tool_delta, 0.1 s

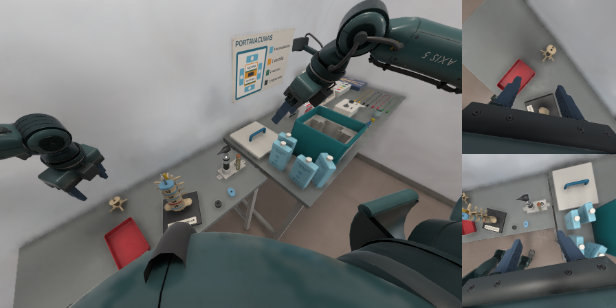R 149 229 377, -28 91 30, 74 0 68, 66. L -409 392 250, -22 97 6, 24 0 97, 66. Base. Camera 646, 0 72 70, 100 0 0

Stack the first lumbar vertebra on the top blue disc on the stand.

R500500500 L505503521506494468500 B500500500
